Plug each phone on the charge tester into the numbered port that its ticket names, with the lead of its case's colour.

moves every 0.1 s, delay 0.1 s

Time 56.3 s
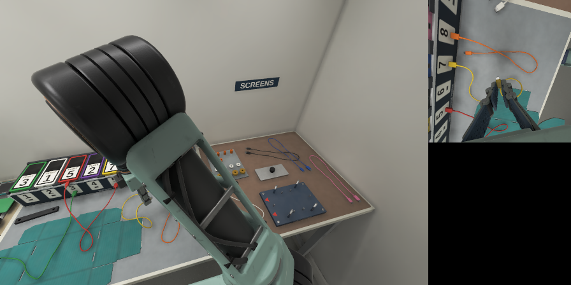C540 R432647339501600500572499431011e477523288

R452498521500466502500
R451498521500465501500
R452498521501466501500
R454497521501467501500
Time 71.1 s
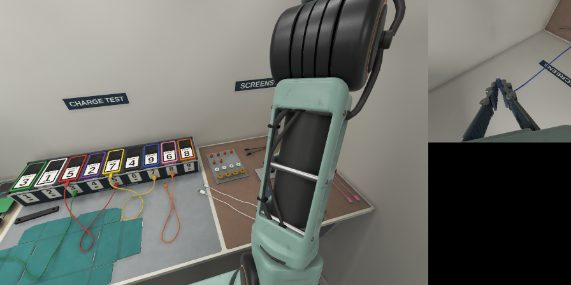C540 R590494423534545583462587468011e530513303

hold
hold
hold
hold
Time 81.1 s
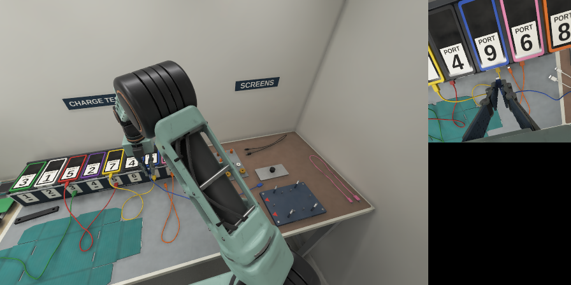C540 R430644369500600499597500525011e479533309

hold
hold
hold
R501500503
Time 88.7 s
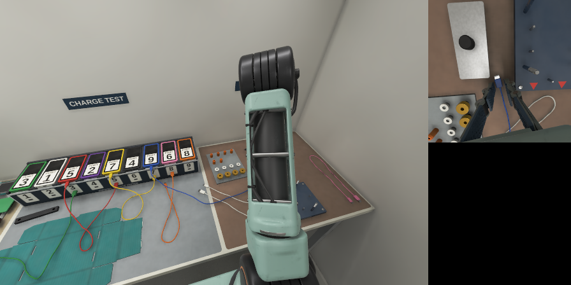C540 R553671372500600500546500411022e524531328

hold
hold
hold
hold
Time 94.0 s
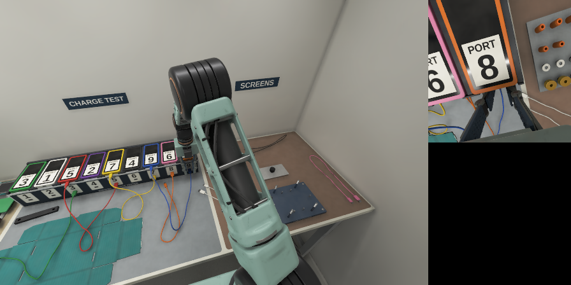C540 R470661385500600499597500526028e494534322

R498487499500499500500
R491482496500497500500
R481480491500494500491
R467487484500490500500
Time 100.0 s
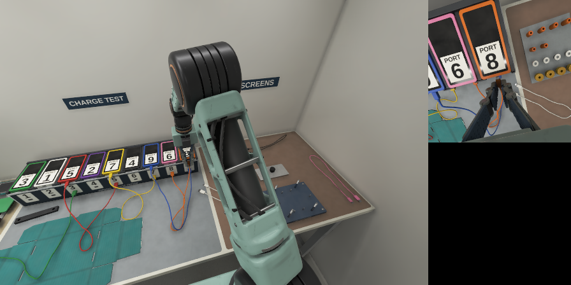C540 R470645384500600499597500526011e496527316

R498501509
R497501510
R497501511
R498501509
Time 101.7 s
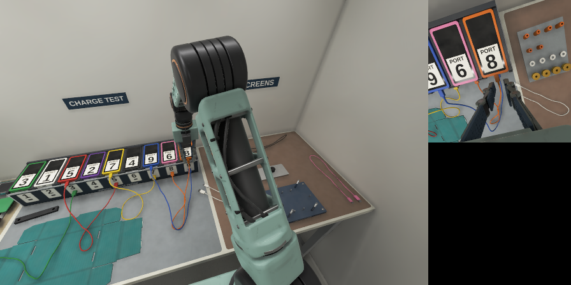C540 R472639384500600501597500523024e499523312

R548494490499526500500
R554500491500529500500
R556501492500530499500
R555501491499530499500
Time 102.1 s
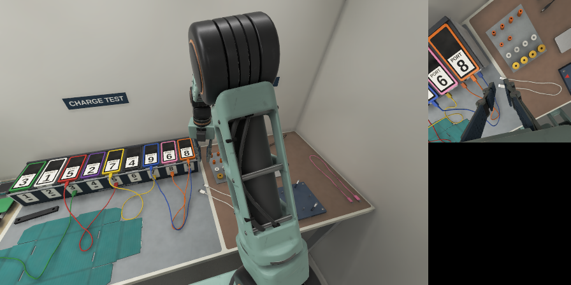C540 R492634379499600500599501488024e506517306

R556500491499530500500
R557500491500530500500
R557500491500531499500
R555501491499530499500
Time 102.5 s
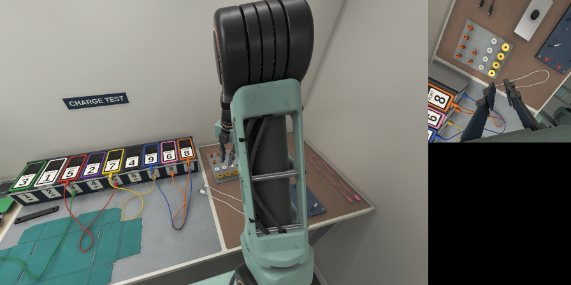C540 R516634376499600500584501445024e513514303

R555501492499530499500
R555501492500530499500e508501505
R555501491500530499500e508502507
R555500491500530500500e510503509
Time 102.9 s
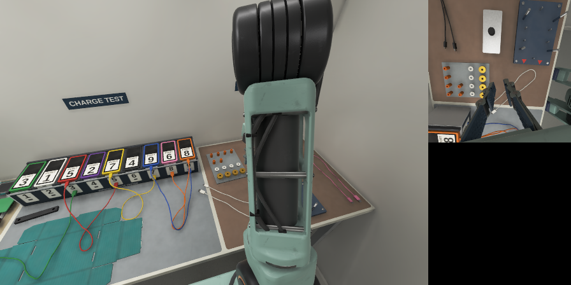C540 R541634372500600500550500414024e518514304

R556501492500531500500
R556501492500530499500
R556501491499530499500
R556500491500530499500
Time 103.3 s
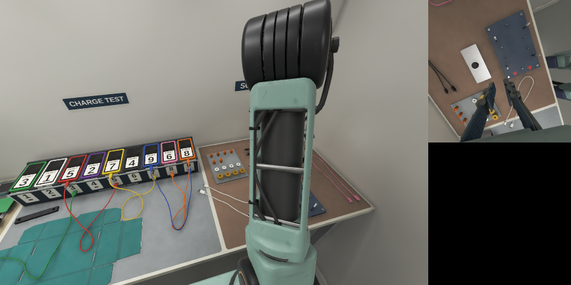C540 R565635368499600500507500400024e523516309

R555501491500530499500
R557501491500531499500
R556501492500530500500
R556501492500530500500
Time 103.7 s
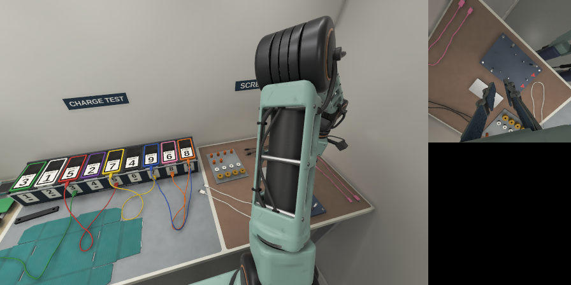C540 R590635365500600500461500408024e530521317

R556501491500530499500
R556501491500530499500
R556502491500529499500
R554509492500526499500
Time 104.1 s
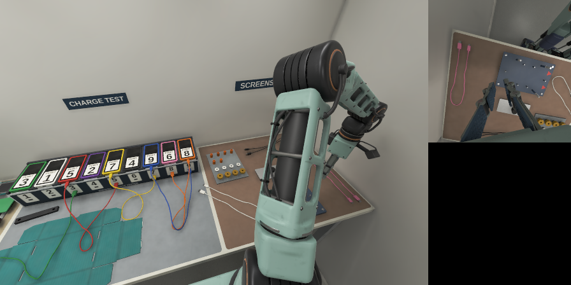C540 R614635361499600500424499435024e543530325

R551517492501521499500
R547524491501515499500
R542529491500510499500
R537533493500507499500
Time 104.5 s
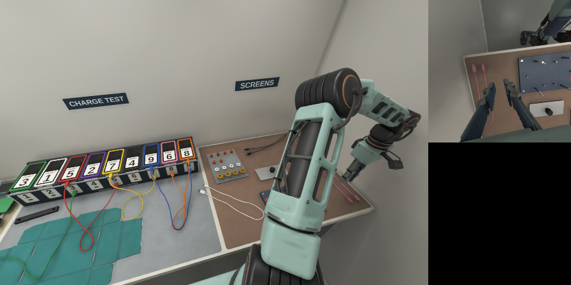C540 R634640358499600500408499461024e559543331

R534533494501505499500
R526526495501504499500
R517516497
R508508500
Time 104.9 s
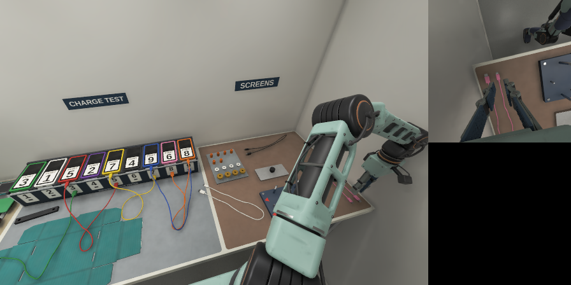C540 R651655354499600499404499472024e572556331

hold
hold
hold
R499505500500501500500
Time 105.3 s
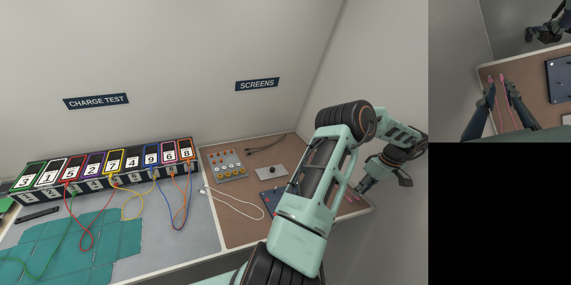C540 R654657354500600500404500472024e574558331

R497511501500502500500
R495519502500502500500
R494524503500502499500
R495522502500502500500
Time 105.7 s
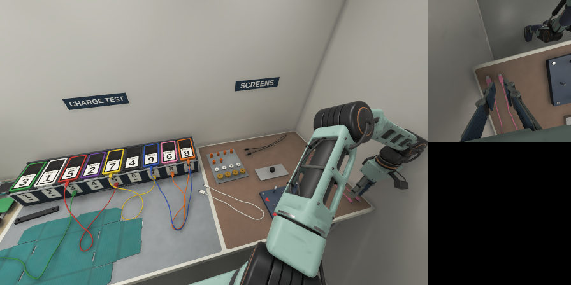C540 R652662355500600500403500474024e574559332

R497514502
R500507500
hold
hold
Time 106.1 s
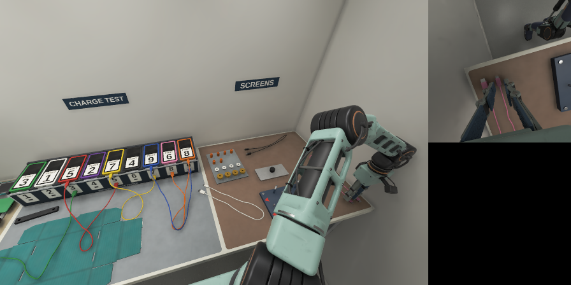C540 R651669355500600500403500476024e574562334

hold
R500501501
R501503501
R501505501
R500506500
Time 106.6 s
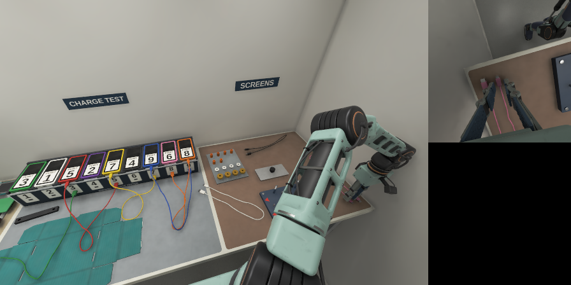C540 R651669355500600500403500475024e574563334

R500506500
R500506500
R500500500
hold
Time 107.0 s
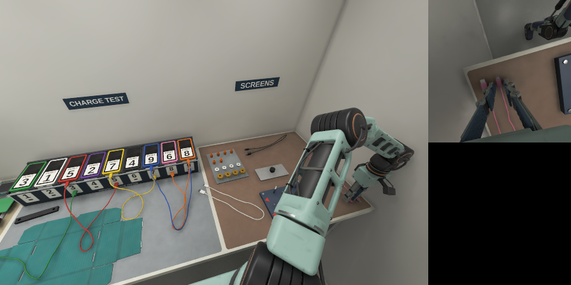C540 R652671356500600500403500475024e575564334

hold
hold
hold
hold
R500501500500500499476
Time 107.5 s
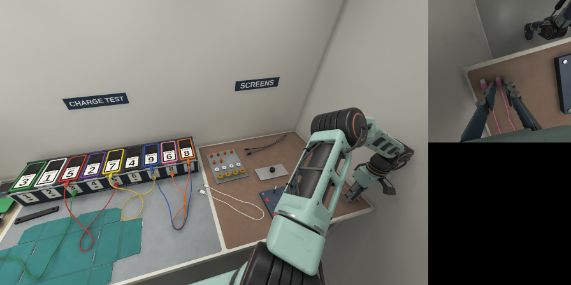C540 R651671356500600500403500476024e575564334

hold
R500502500
hold
hold
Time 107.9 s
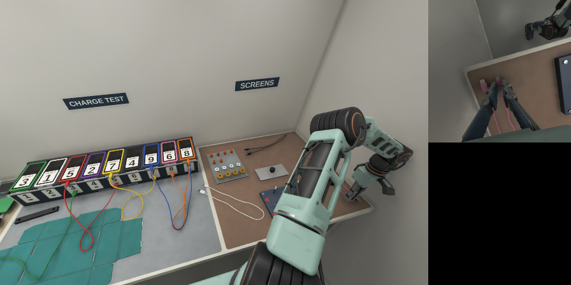C540 R651671355501600500403501476011e574563334

hold
hold
R500494500
R500484500
R498469500500499500500
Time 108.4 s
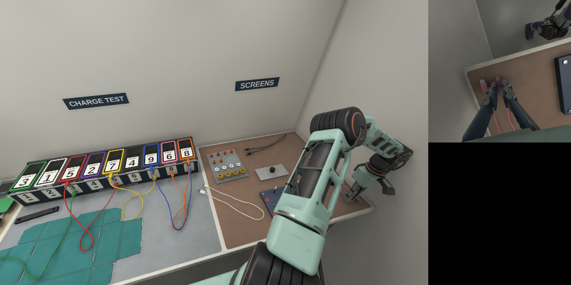C540 R651670355501600500403501476011e574563334

R497456501500497500500
R495447503500490501500
R493441506499483501500
R491438509499476500500
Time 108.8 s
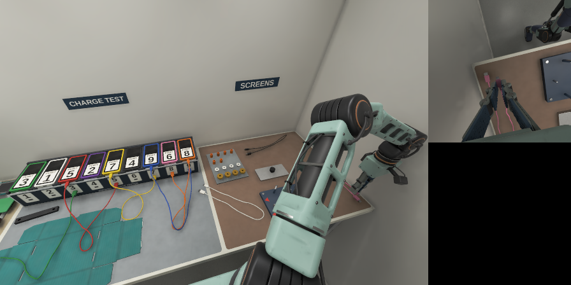C540 R650653356501600501405501469011e570553331

R489437511500471500500
R489437512500470501500
R490436512500470501500
R491437511499469501500
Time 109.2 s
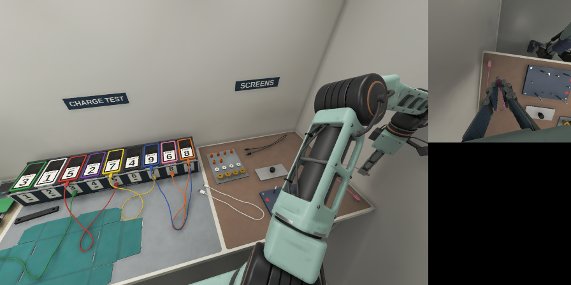C540 R645625360501600500425501434011e565541325

R493438510500468500500
R497439508502466496500
R499441506504465493500e491481485
R502442505505465490500e488479483
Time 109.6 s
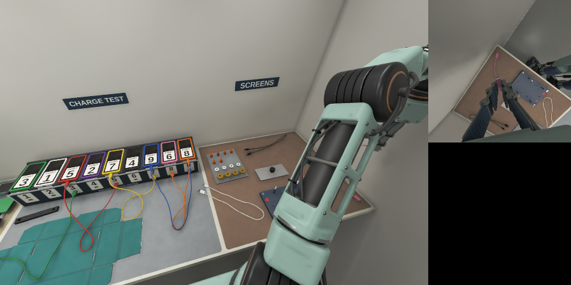C540 R642597364503600501465502406011e564534319

R505443504505463487500e487478480
R508444502504462485500
R509444501503463483500
R510445502501464482500
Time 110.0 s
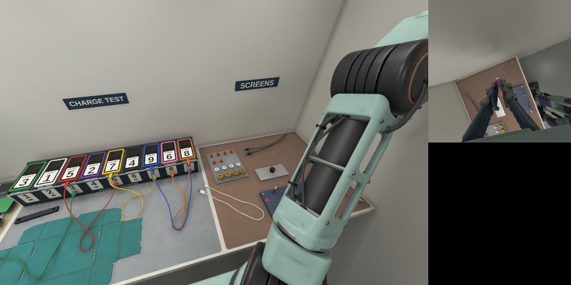C540 R644572366517597514521510403011e559525311

R509445502499465481500
R508445502499469480500
R506445501499474481500
R503448500502482483500
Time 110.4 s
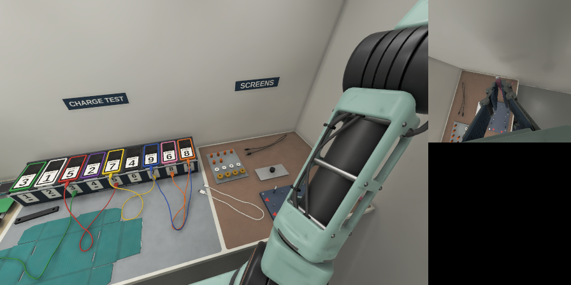C540 R648548366533590527568497427011e556519303

R502451500504489485500
R500453499506494486500
R499455499507497487500
R499457500506498489500
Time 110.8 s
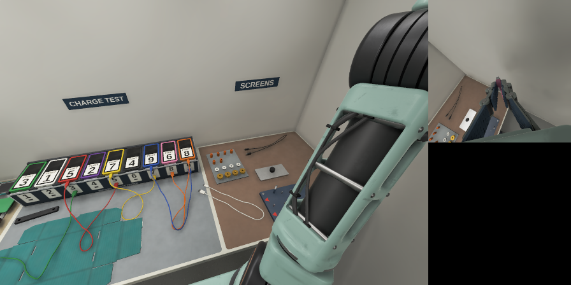C540 R649526366547579539579483441011e552514296

R499460500506498490500
R500471500505498492500
R500481499503499494500
R500491500
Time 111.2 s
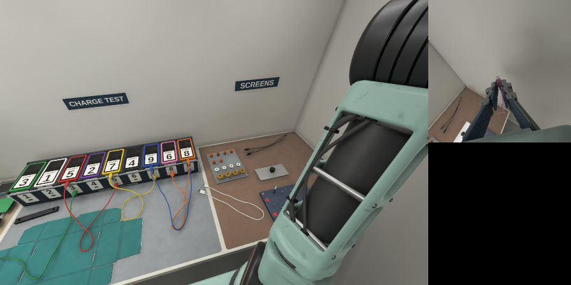C540 R648509366557567547577476441011e548511292

R500497501501500499500
hold
hold
hold
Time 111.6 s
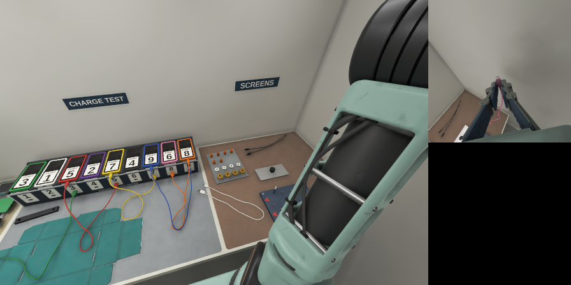C540 R648507366559565549577475441011e547511291

Re499501504
hold
R500500500e497502508
Re496502510
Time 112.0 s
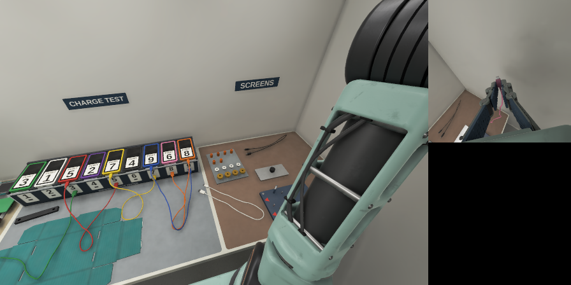C540 R648507366558565549577475441011e547511292

Re496502509
Re497503509
R501499499
R499493499500500499500e499501505
